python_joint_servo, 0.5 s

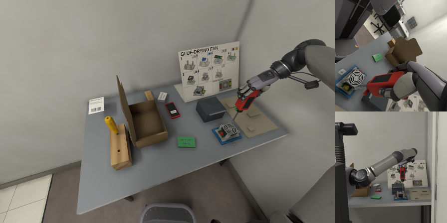R joints 134 46 30 58 -16 -93 -111, 511 -305 236, 12 3 -99, -23 97 0, 36, tips 14 14 104, 17 63 105, 3 62 105, -11 62 102. Torso joints 718. Base. Head 2 50. Camera 129 1 587, 65 3 -76, 4 -100 0
arm.servo_j([2.341, 0.810, 0.530, 1.018, -0.284, -1.617, -1.937])
arm.gripper.move(0.036)
arm.move_thumb(0.014, 0.014, 0.104)
arm.move_index(0.017, 0.063, 0.105)
arm.move_middle(0.003, 0.062, 0.105)
arm.move_ring(-0.011, 0.062, 0.102)
torso.move(0.718)
base.move(0.000, 0.000, 0.000)
head.move(0.041, 0.865)

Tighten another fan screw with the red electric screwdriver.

arm.servo_j([2.623, 0.956, 0.421, 1.373, -0.377, -1.422, -1.718])
arm.gripper.move(0.021)
arm.move_thumb(0.013, 0.043, 0.095)
arm.move_index(0.018, 0.047, 0.101)
arm.move_middle(0.003, 0.054, 0.103)
arm.move_ring(-0.010, 0.057, 0.101)
base.move(0.000, 0.000, -0.001)
